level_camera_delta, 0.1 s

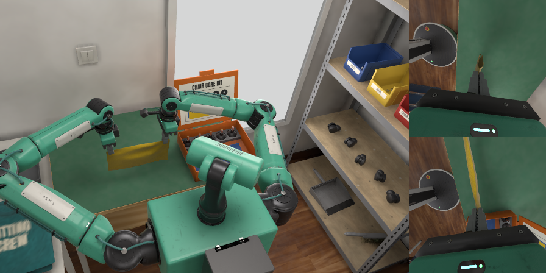R -66 1063 1010, -7 100 -2, -37 0 93, 2. L -267 1062 936, 7 100 3, -37 0 93, 2. Base. Camera 2137, 6 71 70, 100 -9 0

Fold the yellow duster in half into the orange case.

R553501513500500499498 L553501511500500499498 B500500500
